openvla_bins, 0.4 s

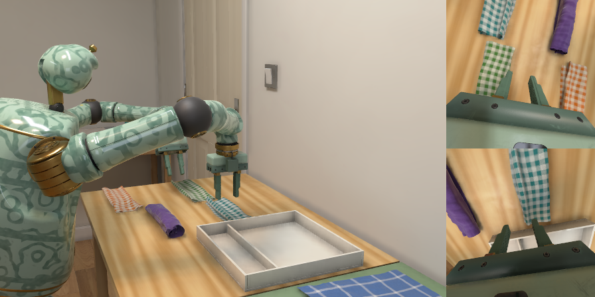R 12 133 1384, 0 98 21, 92 -8 38, 46. L -167 82 1659, 19 95 -26, -92 8 -38, 35. Base. Camera 521, -1 -98 -21

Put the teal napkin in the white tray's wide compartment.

128 128 128 128 128 128 106 128 128 128 128 128 128 81 135 128 128
